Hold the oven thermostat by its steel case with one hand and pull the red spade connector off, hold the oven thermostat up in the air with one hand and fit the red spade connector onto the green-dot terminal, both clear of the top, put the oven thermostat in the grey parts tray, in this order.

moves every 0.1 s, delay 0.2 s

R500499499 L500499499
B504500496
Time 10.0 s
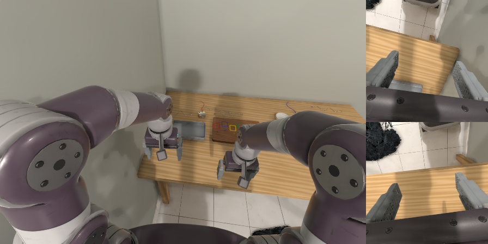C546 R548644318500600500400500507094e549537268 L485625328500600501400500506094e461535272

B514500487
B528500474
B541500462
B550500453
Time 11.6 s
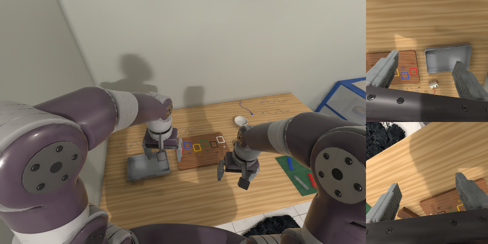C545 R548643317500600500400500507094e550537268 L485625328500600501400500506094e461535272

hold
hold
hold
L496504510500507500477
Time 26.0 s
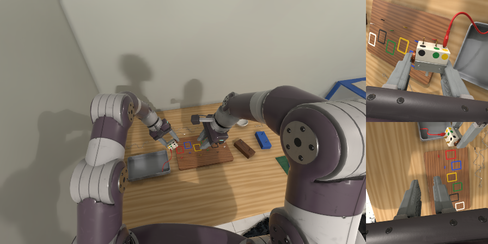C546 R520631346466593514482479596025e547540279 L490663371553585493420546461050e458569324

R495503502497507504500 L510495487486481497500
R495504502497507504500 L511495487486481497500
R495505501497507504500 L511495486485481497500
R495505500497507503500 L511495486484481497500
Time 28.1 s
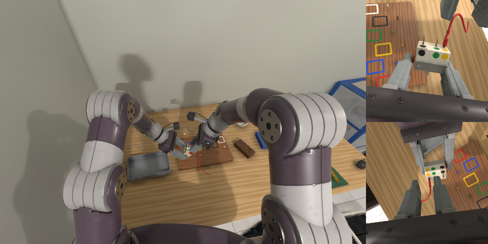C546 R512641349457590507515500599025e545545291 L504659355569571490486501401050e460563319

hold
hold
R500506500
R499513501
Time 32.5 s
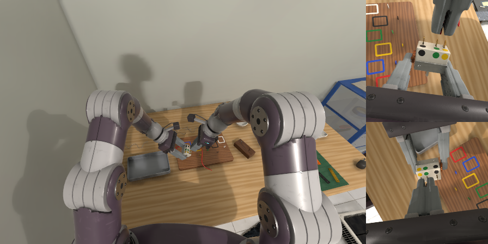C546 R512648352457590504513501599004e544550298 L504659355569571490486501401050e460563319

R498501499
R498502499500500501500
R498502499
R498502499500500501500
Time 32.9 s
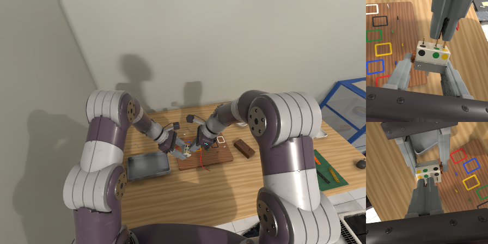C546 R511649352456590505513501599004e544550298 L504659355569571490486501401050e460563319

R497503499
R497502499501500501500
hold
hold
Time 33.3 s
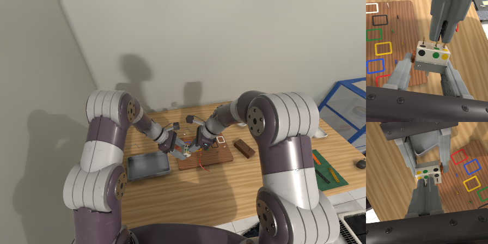C546 R511650352456590505513501599004e544550299 L504660355569572491486501401050e460563319

hold
R497504498500500501500
R495507498500500502500
R493508498501501502500
R493508498501501503500
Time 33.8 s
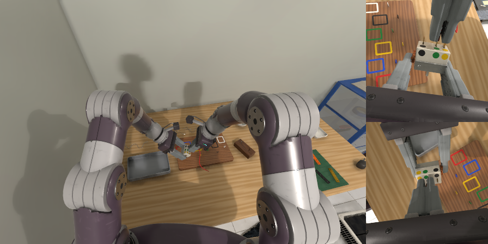C546 R510650352455589505514501599004e544551299 L503660355568572491486501401050e460563319

R493508497
R493508497500500503500
R493507498500499504500
R494506498499498506500
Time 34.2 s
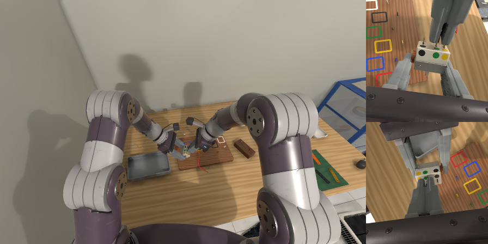C546 R510651352454588507515500599004e544551299 L503661355567573491485501401050e460563319

R494506498
hold
R493506498500501497500
R493506498501503493500
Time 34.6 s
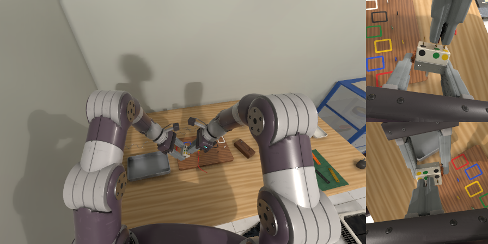C546 R510652352450586506513501599004e544552300 L503661355567573491485501401050e460563319

R493506498501502495500
hold
R495506498499499504500
R495506498499499506500
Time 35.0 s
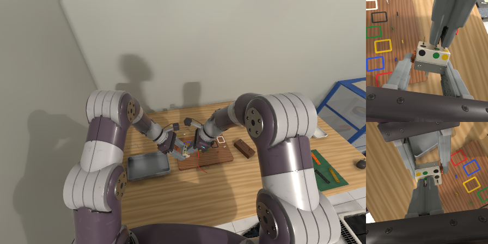C546 R509652352457590509516498599004e542551298 L503660355568573491485501401050e460563319

R495506498499499504500
R494506498
R493506498
R494505498
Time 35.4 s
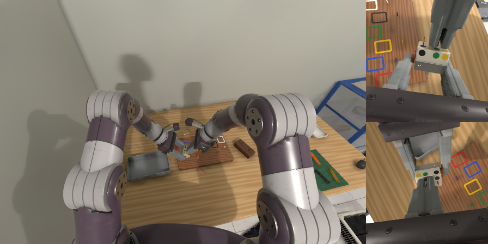C546 R509652352454588508515499599004e543551299 L503660355568573491485501401050e460563319

R498502499499499500500
R501498499499499499500
R503496499499500498500
R503494499500500497500
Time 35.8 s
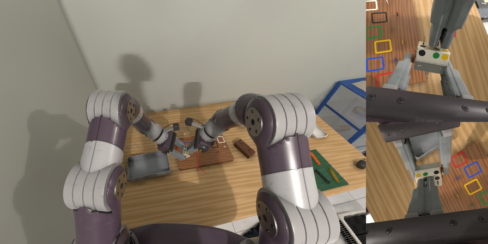C546 R509652352455589507514500599004e543551299 L503660355568573491486501401050e460563319

R503495499
R502496499500499499500
R502496499
hold
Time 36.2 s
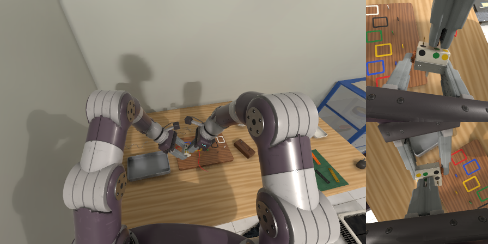C546 R510650352457590506514500599004e543550299 L505659355570571490486501401050e460563319

hold
R502497499
R500499499500500500500
hold
hold
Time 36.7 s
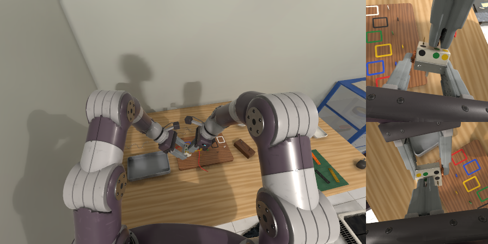C546 R510650352457590506514500599004e543551299 L504659355570571490486501401050e460563319

hold
R500499499
hold
hold
hold
R500499499
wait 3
R500499499500500500514
hold
hold
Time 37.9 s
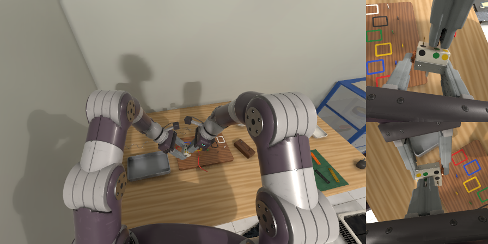C546 R510651352457590506514501599004e543551299 L504659355570571490486501401050e460563319

hold
R501498499
R505490498500500499500
R510480498500500499506
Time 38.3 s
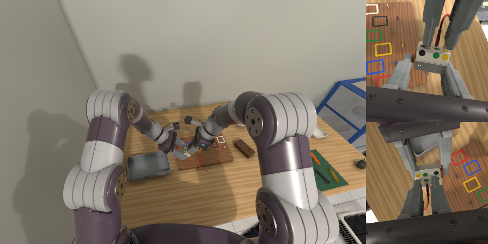C546 R510650353457590505514501599018e543551299 L504659355569571490486501401050e460563319

R515470497
R519465497
R514475498
hold
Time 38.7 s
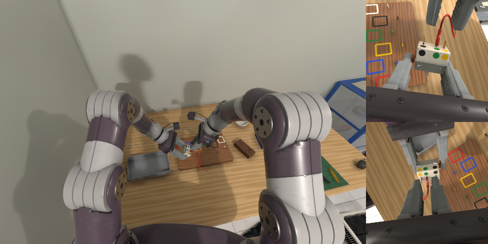C546 R515640352457590506514500599018e546545292 L504659355569571490486501401050e460563319

R501498499500500500533e501504498 Le500501502
R509490498e504499494 L491499499499499502500
R523476497 L480499497499498504500
R527474496 L468499496499498507500
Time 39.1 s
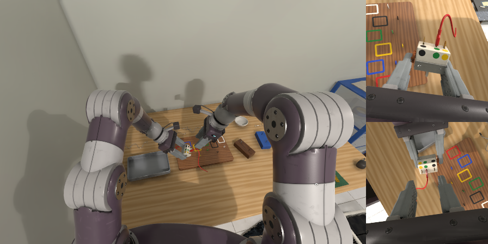C546 R518635352457590506514500599057e548544289 L504659354569572490486500401050e460562319

R523484496 L459501496498497510500
R514492498e505492500 L453502497498496512500e491496496
R505498499500500499500 L452503498498495513500e485494491
L452504497498494514500
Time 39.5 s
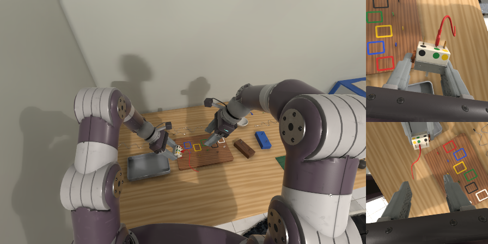C546 R528627351457590506515500599057e551541287 L488660354561579492491497400050e453559317

L453506496498494515500
L453508496498493516500
L453512497498492518500
L456515498499491519500
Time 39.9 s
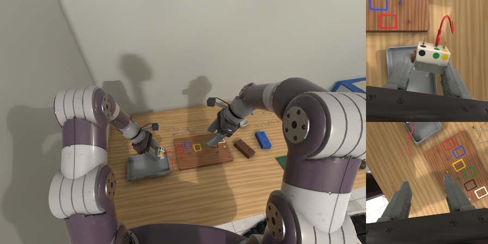C546 R529627351458590506514500599057e551541286 L467662353544590495501493400050e447557313

L459518497500491520500
L466521497501490521500
L474523498501490520500
L484523499501493515500
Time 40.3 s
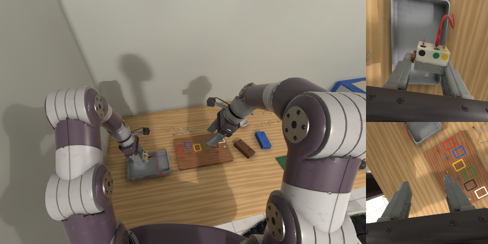C546 R529627351458591506514500599057e551541286 L448670352519598498517495402050e446558314

L492521499501497508500
L497514499501499503500
hold
hold
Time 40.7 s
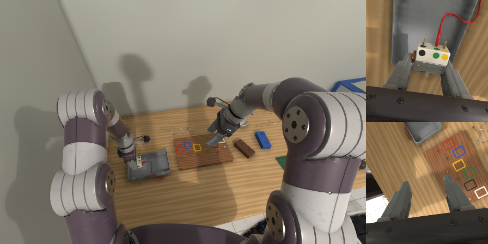C546 R529627351458591506514500599057e551541286 L442680352501600500526500403050e446563318

hold
hold
hold
L501506501
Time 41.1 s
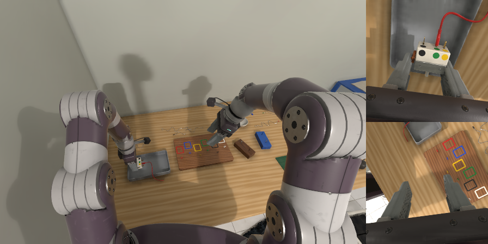C546 R529627351458591506514500599057e551541286 L442680352501600500526500403050e447563318

L501514502
L501518502501500500500
L502519502501500499500
L502516501
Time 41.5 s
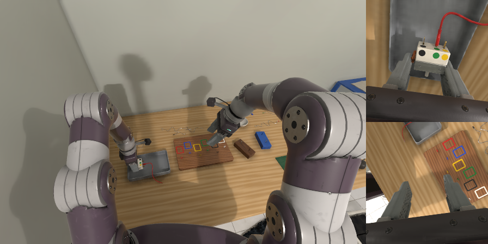C546 R529627351458591506515500599057e551541286 L442686353501600500526500403050e446567321

L501510500
L501504500
L501502500
hold
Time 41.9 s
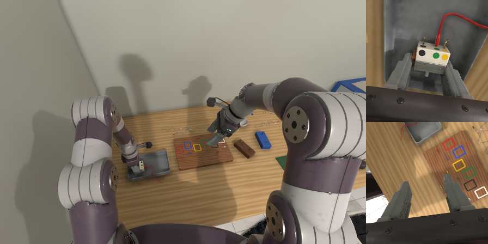C546 R529627351458591506514500599057e551541286 L443691354502600501526500403050e446571324

L500500499
hold
hold
L500500499500500500519
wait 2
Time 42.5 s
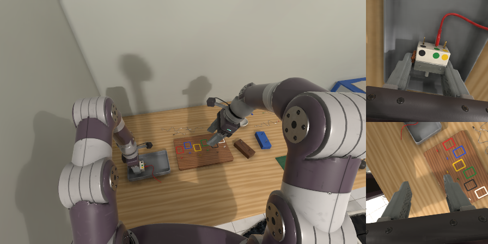C546 R529627351458591506514500599057e551541286 L443691354502600501526501403050e446571324

hold
L500495499
L500487499
L501474499
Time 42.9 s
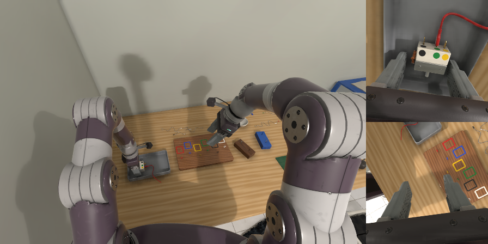C546 R529627351458591506514500599057e551541286 L443691354502600501526500403069e446571324

L501461499
L501454496
L501452492
L502459488
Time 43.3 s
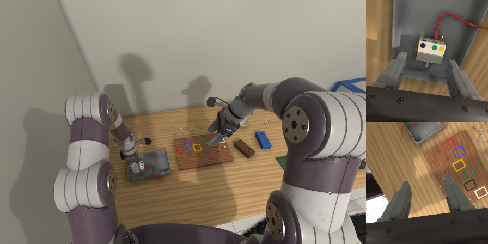C546 R529627351458591506514500599057e551541286 L443679354502600502526501403069e447560316

L502472485
L502485487
L501494493
hold
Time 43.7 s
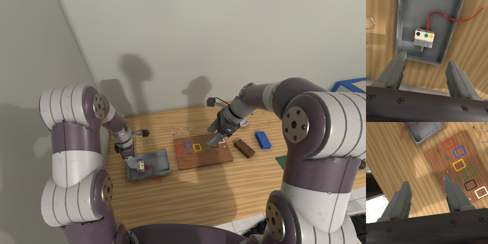C546 R529627351458591506514500599057e551541286 L444664349502600502526501403069e449551306

hold
hold
hold
hold
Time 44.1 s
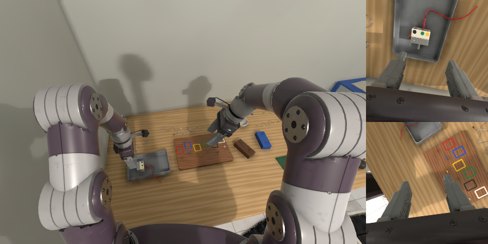C546 R529627351458591506514500599057e551541286 L444663348502600501526501403069e449551306

hold
hold
hold
hold
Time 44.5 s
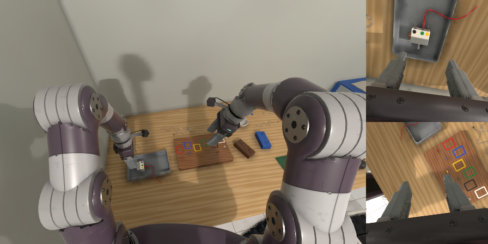C546 R529627351458591506514500599057e551541286 L444663348502600501526501403069e449551306

hold
hold
hold
hold
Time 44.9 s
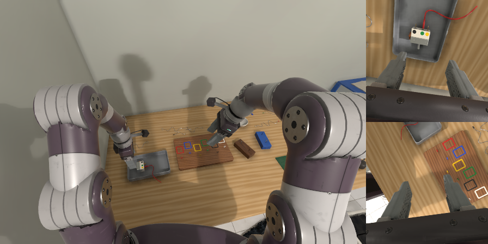C546 R529627351458591506514500599057e551541286 L444663348502600501526501403069e449551306

done
